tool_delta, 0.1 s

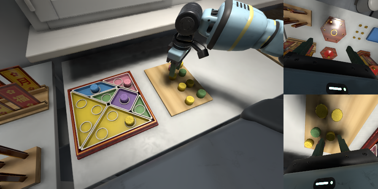R 143 392 404, 1 100 0, -59 0 -81, 43. L -618 148 -51, 0 100 0, -92 0 -39, 110. Base. Head -23 55. Camera 455, 0 82 58, 100 0 0

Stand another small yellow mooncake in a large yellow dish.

R498500509 L500500500 B500500500 E500500
